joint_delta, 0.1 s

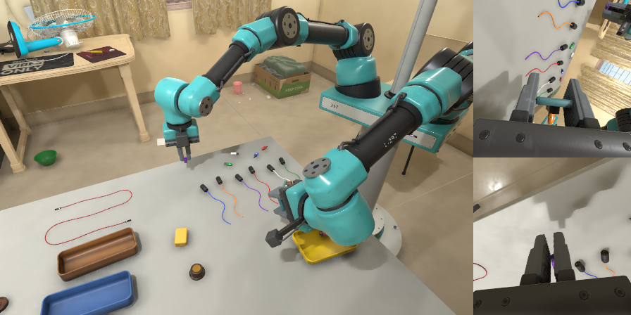R joints -2 70 44 -21 68 130, 839 -255 59, -1 1 -100, -87 50 1, 9. L joints -1 73 38 39 81 -15, 800 80 81, -13 -84 -52, -4 -52 85, 33. Camera 1196 366 573, -54 -59 -60, -73 68 -1

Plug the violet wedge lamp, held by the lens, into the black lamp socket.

R477463550535483261492 L494481504500509515467
